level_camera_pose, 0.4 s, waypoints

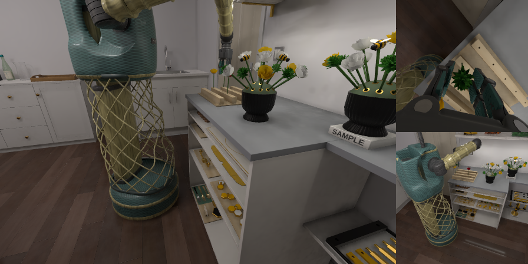R 186 116 1323, -1 100 1, 72 1 -69, 42. Base. Camera 1146, 0 40 92, 100 1 0
R547529581499600501572501431042 B500500500

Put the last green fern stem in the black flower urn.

R547529581500600500572500431030 B501500500
